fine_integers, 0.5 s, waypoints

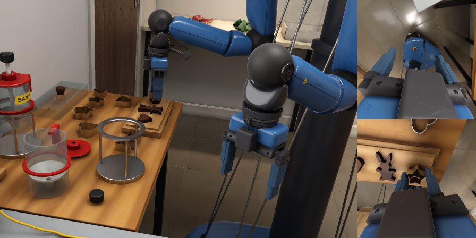R 330 -278 61, 0 0 -100, -21 -98 0, 41. L 339 296 110, 0 0 -100, 42 -91 0, 94. Base. Camera 715 796 507, -36 -83 -42, -93 37 8
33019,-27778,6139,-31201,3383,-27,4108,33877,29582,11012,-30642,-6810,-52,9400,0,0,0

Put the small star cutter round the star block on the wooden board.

33050,-27754,4799,-31201,3383,-43,5608,33871,29586,11012,-30642,-6810,-53,9400,11,6,2
